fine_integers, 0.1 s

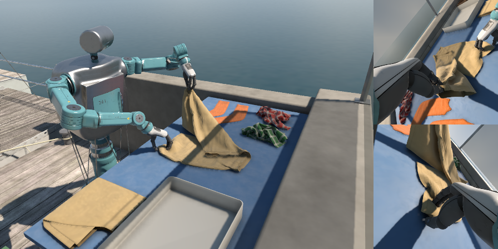R 554 -27 18, 2 2 -100, 69 73 3, 42, tips 15 19 124, 21 75 126, 4 75 125. L 525 290 243, 0 0 -100, -93 36 0, 0, tips 14 -37 125, 21 -47 125, 3 -47 125. Base. Camera 1337 -916 752, -51 73 -46, 83 56 -3
55447,-2748,1793,11590,29110,452,4161,1487,1855,12411,2116,7503,12567,417,7530,12518,52502,28999,24269,-17809,25846,17,0,1419,-3680,12459,2096,-4714,12460,347,-4675,12463,0,0,0

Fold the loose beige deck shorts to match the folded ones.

55517,-2662,1294,11698,29040,544,4189,1501,1830,12413,2113,7511,12566,420,7538,12516,52468,28992,24321,-17813,25844,24,0,1967,-7341,10607,1802,-2395,11186,543,-3605,11802,24,4,0
